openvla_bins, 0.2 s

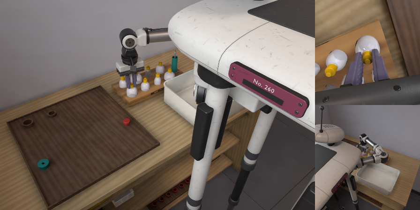R -117 -91 1162, -1 77 64, -89 28 -35, 17. Base. Camera 1528, 1 -77 -64

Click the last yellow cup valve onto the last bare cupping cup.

128 127 127 128 128 128 19 128 128 128
